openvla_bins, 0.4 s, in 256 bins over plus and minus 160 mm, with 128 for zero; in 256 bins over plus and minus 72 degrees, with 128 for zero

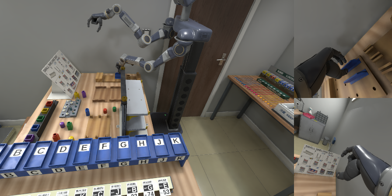R -421 -552 1120, -48 76 43, -88 -45 -19, 36, tips 15 11 124, 23 82 126, 6 40 64, -10 40 66, -22 40 59. L -298 -281 1534, -40 75 53, 15 62 -77, 18, tips 15 -30 125, 23 -63 125, 6 -63 125, -10 -40 66, -21 -39 60. Base. Camera 1610, 10 -79 -61

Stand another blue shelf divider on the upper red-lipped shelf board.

128 128 128 128 128 128 92 128 128 128 128 128 128 128 128 128 128 128 128 128 128 128 127 138 136 128 128 128 48 128 128 128 128 128 128 128 128 128 128 128 128 128 128 128 128 128 128
